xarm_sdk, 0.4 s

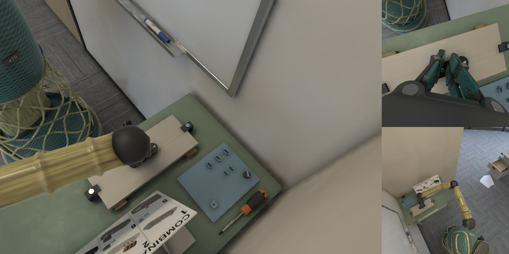R 732 -36 867, -21 31 -93, 81 59 1, 14. Base. Camera 971 -269 1595, -17 46 -87, 87 49 10
arm.set_servo_cartesian([732.0, -35.7, 867.4, 179.5, -22.0, 126.2])
arm.set_gripper_position(105)
base.move(0.0, 0.0, 0.0)

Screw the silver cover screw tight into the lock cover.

arm.set_servo_cartesian([730.3, -36.8, 867.3, 179.3, -22.0, 135.0])
